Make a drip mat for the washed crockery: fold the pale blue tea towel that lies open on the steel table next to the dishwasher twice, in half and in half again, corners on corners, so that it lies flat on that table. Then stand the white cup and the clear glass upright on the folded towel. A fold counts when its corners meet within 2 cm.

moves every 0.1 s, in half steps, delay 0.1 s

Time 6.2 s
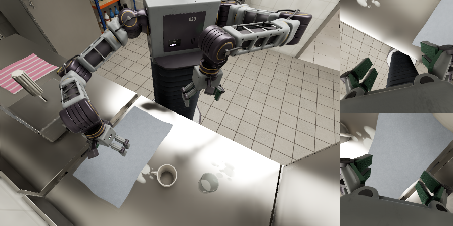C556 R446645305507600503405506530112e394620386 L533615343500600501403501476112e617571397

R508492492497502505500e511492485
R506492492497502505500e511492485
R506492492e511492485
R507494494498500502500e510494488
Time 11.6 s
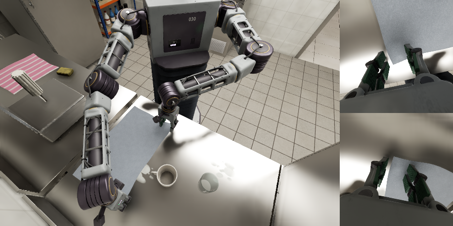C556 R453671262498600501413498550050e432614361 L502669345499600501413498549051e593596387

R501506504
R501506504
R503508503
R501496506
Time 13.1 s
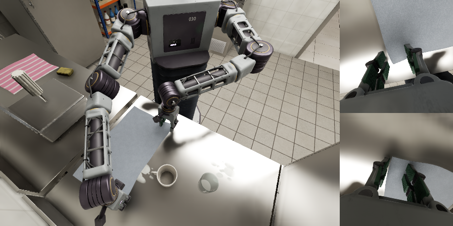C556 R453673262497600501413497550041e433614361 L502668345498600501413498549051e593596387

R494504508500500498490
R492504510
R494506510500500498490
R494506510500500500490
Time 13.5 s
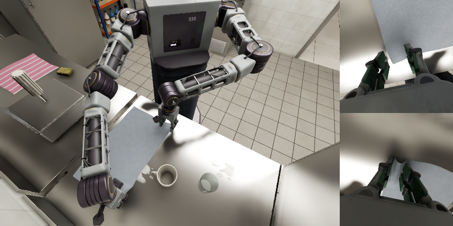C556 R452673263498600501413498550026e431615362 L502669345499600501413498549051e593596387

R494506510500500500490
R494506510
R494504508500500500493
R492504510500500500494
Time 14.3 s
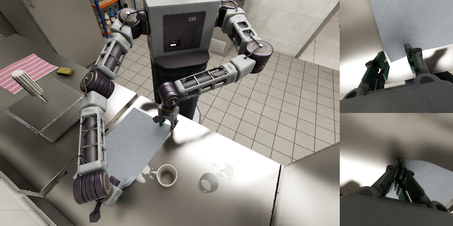C556 R448673265498600500413498550004e426617364 L502669345499600501413498549051e593596387

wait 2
L500500498
L499504494
L499504494
L499504494
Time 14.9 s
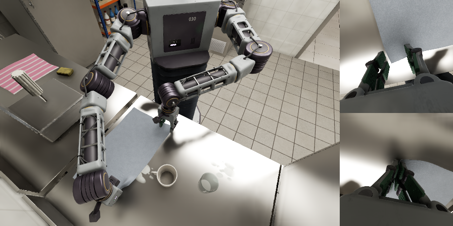C556 R448673265498600500413498550004e426617364 L501669344499600501413498549051e592597387

L499504494
L498504492
L498504492
L499504494
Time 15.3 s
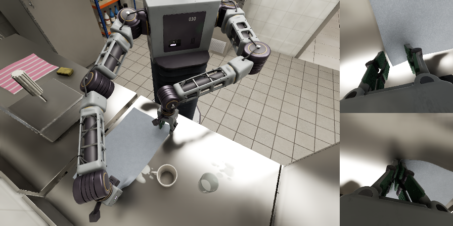C556 R448673265498600500413498550004e426617364 L501671342499600501413498549051e590597387

L502506498
L502508502
L501508504
L500508502
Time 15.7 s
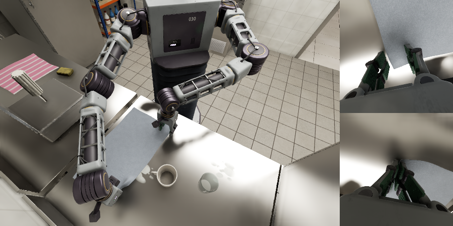C556 R448673265498600500413498550004e426617364 L501673341499600501413498549051e590599387

R501496504 L500498502
hold
hold
hold
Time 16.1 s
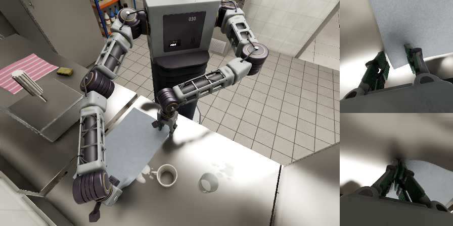C556 R448673265498600501413498550004e426617364 L500673341499600502413498549051e589599387

L503498503
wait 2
L500502502
L501506504500500500492
L497506505
L495506507500500500485
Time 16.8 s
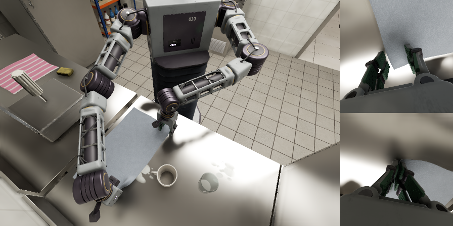C556 R448673265498600501413498550004e426617364 L501673341498600501413498549051e590599387

L494506508
L494506508500500498490
L494506508
L495508507498500500490
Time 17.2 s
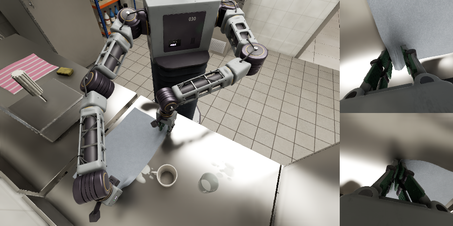C556 R448673265498600501413498550004e426617364 L499672342498600502413498549030e588599387

L495508507498500500490
L497508507500500498490
L495506507
L495506507500500498494
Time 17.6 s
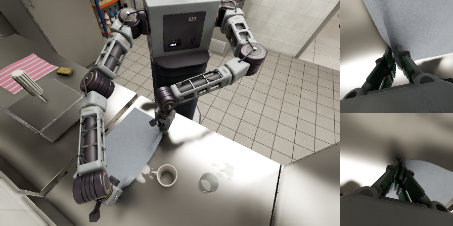C556 R448673265498600501413498550004e426617364 L497672343498600502413497549012e588599387

L494506508498500500495
L495504507
L497504507
hold
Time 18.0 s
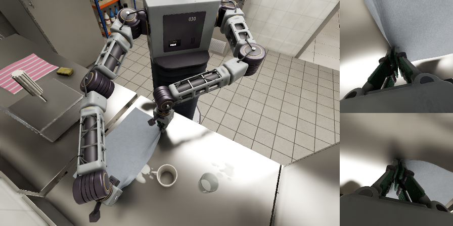C556 R448673265498600501413498550004e427617363 L496673344498600501413498549004e587599387

hold
R499484504 L499492506500500498500
R497468505498500498500 L497476507
R495450505 L494456508
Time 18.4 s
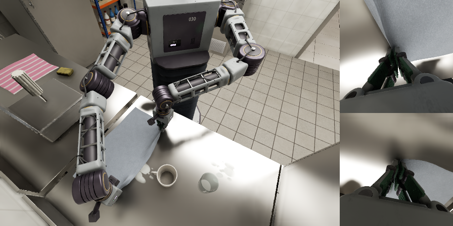C556 R448671265498600500413498550004e426616364 L495672344499600501413498549004e586599386

R493438506500500498500 L496440509498500498500e493472497
R495426505500500498500 L498428509e491462496
R497420505500500498500 L499420506500500498500
R501414504 L503412503
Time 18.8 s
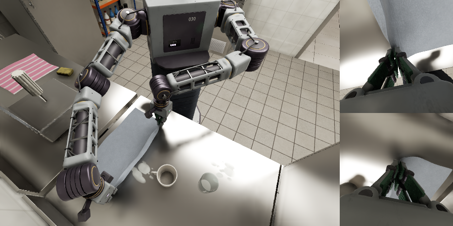C556 R447658265500600499413500550004e423613364 L494659345500600500413500549004e586593386

R504396499 L504398499
R508396500e523444485 L508396500
R513398501498500500500 L512398499
R518400496494500499500 L517402494
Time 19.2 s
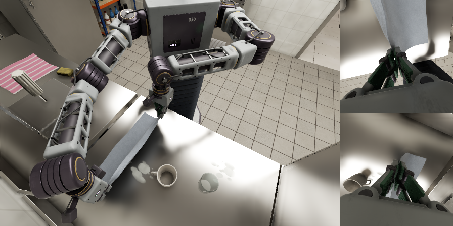C556 R447638265500600499413500550004e424605361 L495638345500600500413500549004e587584386

R523408493492500500500 L523412491e501462506
R527414492490500500500 L526416488
R527420492490500500500 L526420488
R518440496 L519442494
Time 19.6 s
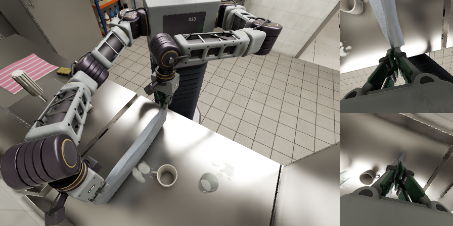C556 R452619262500600493413504550004e428596359 L500619342500600500413500549004e588575388

R509468502496500501500 L508468500
R492504508500500502500 L494504508
R476528514504500501500 L479528515
R464540522508500498500 L464542522
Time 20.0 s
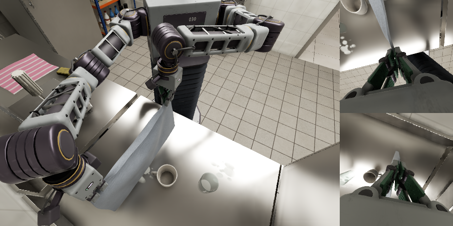C556 R452615262499600492413504550004e430592359 L500615342500600501413500549004e588573388

R455542529508500498500 L455542529
R450538532506500501500 L450540534e466514495
R452538533506500501500 L452538533e464512496
R454540533 L454542533e464520496
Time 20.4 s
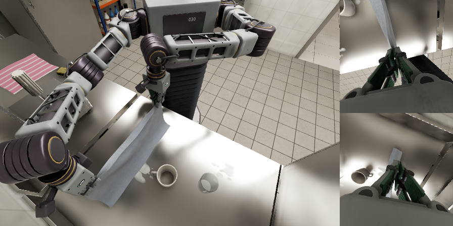C556 R442624267500600497413501550004e421599362 L490625348501600501413500549004e583576387

R456546531504500499500 L456548531e462524496
R455550529 L455552529
R457552526e463522525 L459552526
R459552526 L459552528
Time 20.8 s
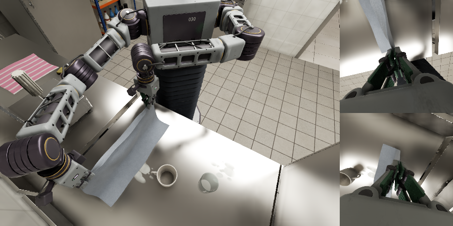C556 R432635273500600500413501550004e412606367 L480636354501600501413500549004e576580387

R461552527 L461554527
R470550523 L470552523
R485544514 L486544511
R512534497 L512534497
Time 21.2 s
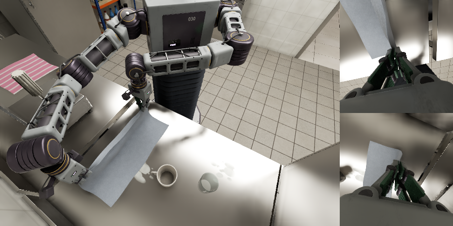C556 R424647278501600500413501550004e403611374 L472648358501600501413500549004e569586386

R533526484 L535526484
R539520483 L539520481
R530512487 L528514488
R513504495 L514506497
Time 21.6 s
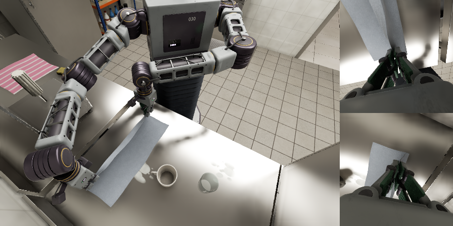C556 R430654275500600500413500550004e407613372 L478654355500600501413500549004e573590386

hold
hold
L500496502
hold
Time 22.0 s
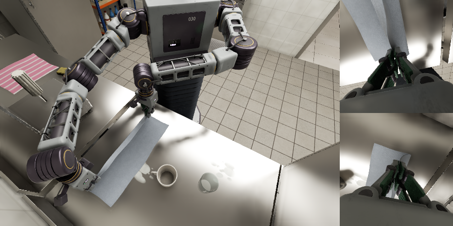C556 R431655274500600500413501550004e408613372 L478655355500600500413500549004e574590386

hold
hold
R503494503 L502496502e496494501
hold
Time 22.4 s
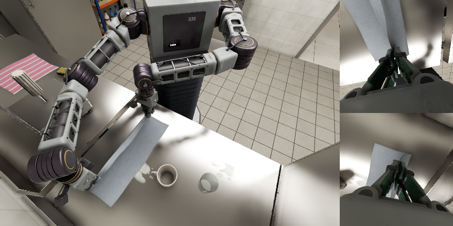C556 R431655274500600500413500550004e408613372 L479655354500600501413500549004e574590386

hold
L503498503
hold
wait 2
R507506494 L515504495
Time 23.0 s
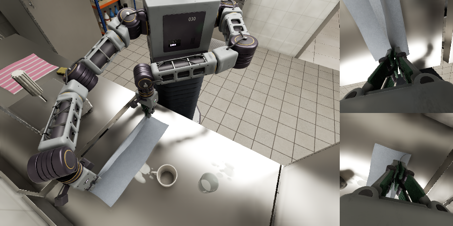C556 R431654274500600500413500550004e408613372 L479655354500600500413500549004e574589386

R513516485500500502500 L527514484
R520526481 L536522478
R524530480 L538526477498500500500
R527532484 L535530482
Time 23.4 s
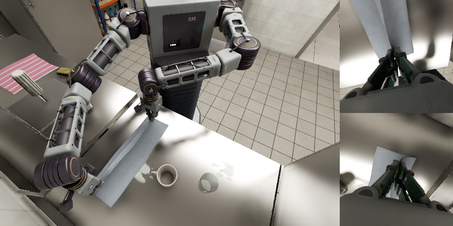C556 R434659270500600500413499550004e412614369 L485659350500600500413500549004e577591386

R528528488 L530530487
R526528488 L526528490
R523524491498500500517 L523524491500500500517
R521516493 L521518491
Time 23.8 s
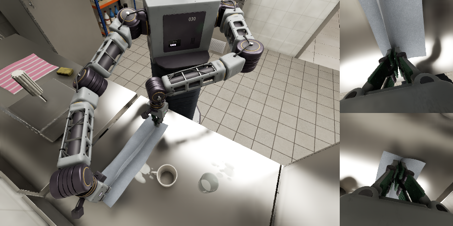C556 R440666267500600500413500550004e419615366 L490666347500600500413500550004e582594386

R517510494498500500534 L519512494500500500534
R517502494 L517504494
R517496494498500500523 L519498494500500500521
R520494496496500501500 L519494492
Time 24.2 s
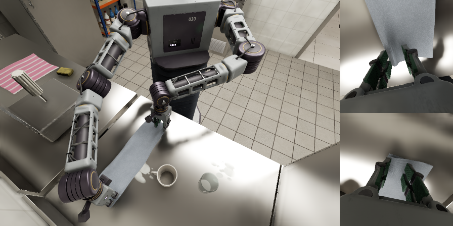C556 R443669264499600500413500550040e423616365 L494669345500600500413500550041e585596386

R518494496496500501516 L519492492500500500516
R516488496 L517488494e506492501
R514478497498500498500 L514480497e506486501
R510460500 L508462498
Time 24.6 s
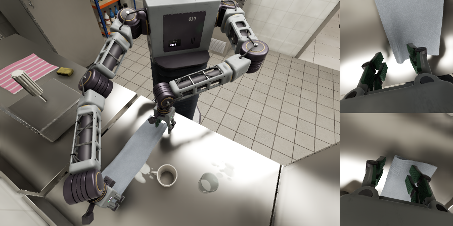C556 R447667263499600498413500550062e426615363 L498667343500600500413500550063e587595386

R505446503500500500500 L504448501
R501440504 L502442502
R501454506502500502500 L501454504
R501472504 L501474504
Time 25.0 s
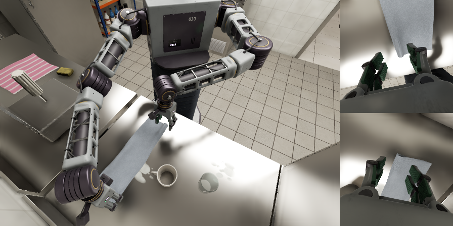C556 R447657262500600498413501550062e426612362 L499657342500600500413500549063e589590386

hold
hold
hold
hold
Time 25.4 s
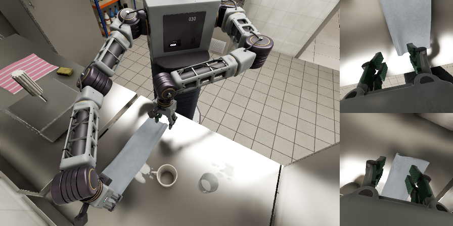C556 R447656262499600498413500550062e427610362 L498655342500600500413500550063e589589386

hold
L501496504
R499496506
hold
L501498504
R501496504
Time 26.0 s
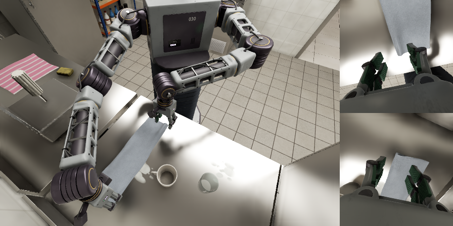C556 R447656263499600498413500550062e426610362 L498655342500600500413500550063e589589386

hold
R502496510500494500500 L503488503
R504496518500484500500e491500504 L504470507
R507496529500472500500e477504509 L507448513
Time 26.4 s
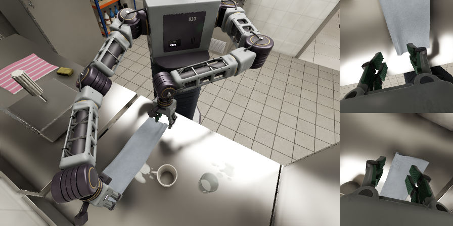C556 R447656263499600499412500547062e425611362 L498654343500600500413500550063e589589386

R507496539500462500500 L510430516
R511498547500454500500 L524424523500496500500e524460507
R511498547500452500500 L546432533500492500500e548466512
R513498546502452500500 L571444543500488500500e572474519
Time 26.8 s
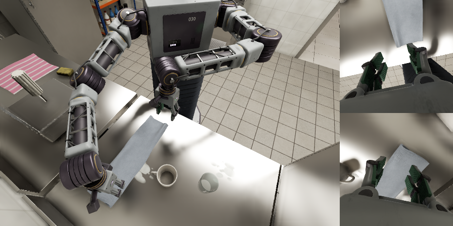C556 R449656271499600498402500518062e417613366 L502640347500600500412500548063e593583387

R512498544502452500500 L594458553500482500500
R512498544500452500500 L607466558500478500500
R511500547500452500500 L612468561502476500500
R509500547502454500500 L610468559502478500500e598488554
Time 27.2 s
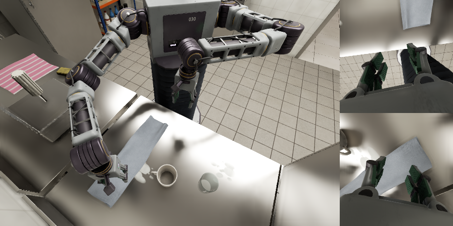C556 R451656281500600498402500482062e409616371 L522631358500600499406500535063e613578394

R508500545502452500500 L610468559502478500500
R508498545502452500500 L610468561502478500500
R511498547502452500500 L612468561502478498500
R512498544500454502497 L610468559502478498500e583494586
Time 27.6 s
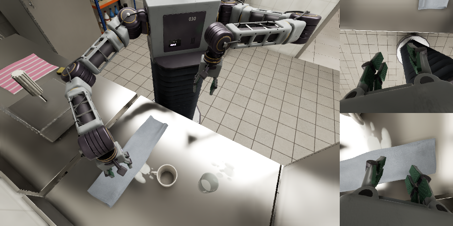C556 R453657290501600499414500449062e403616376 L545625370499600499402500520063e635576408

R510500543500454502500 L607470558502478500500
R510500543502456500500 L607470558502478500500
R510502543502458500500 L605470556502478500500
R514510542500464500500 L596472552503480497500
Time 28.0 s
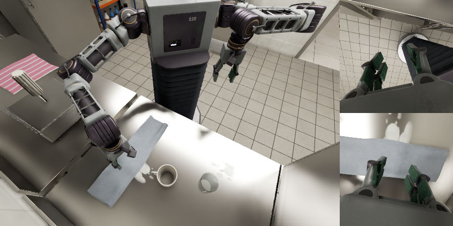C556 R455658300500600500437500423059e397616380 L568618382499600498400499504063e653576429

R517526539500478500500 L575478542503484497500
R516536535502490500500e492504510 L552484529502490500500
R512534526502496500500 L525492513
R510524516
